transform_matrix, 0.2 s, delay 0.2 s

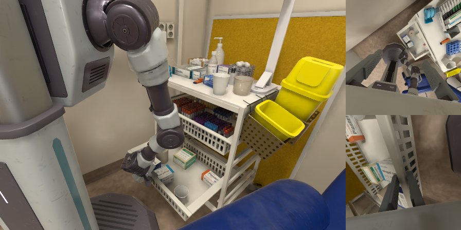R 303 -179 326, 44 -37 -82, -62 53 -58, 22. L 499 -54 1145, 0 0 -100, 0 -100 0, 104. Camera -340 -365 1064, 88 13 -46, 16 -99 2
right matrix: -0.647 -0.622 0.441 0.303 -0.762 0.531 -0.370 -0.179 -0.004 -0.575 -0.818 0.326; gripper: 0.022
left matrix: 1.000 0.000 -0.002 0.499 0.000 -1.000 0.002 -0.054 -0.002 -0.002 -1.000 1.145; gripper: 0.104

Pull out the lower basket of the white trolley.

right matrix: -0.647 -0.623 0.440 0.303 -0.762 0.532 -0.369 -0.179 -0.004 -0.574 -0.819 0.326; gripper: 0.043
left matrix: 1.000 0.000 -0.001 0.499 0.000 -1.000 0.001 -0.054 -0.001 -0.001 -1.000 1.145
